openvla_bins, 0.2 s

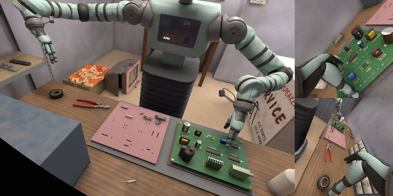R -432 -188 681, -11 77 63, 65 53 -54, 81, tips 13 -10 103, 18 89 104, 3 90 105. L 311 149 597, -11 78 62, 31 -57 76, 58, tips 12 10 103, 12 -85 105, 5 -37 62. Camera 525, 11 -78 -62

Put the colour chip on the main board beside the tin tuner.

128 128 128 128 128 128 255 128 128 128 128 128 128 128 128 128 124 126 128 128 128 128 168 128 125 129 128 135 128 128 128 128
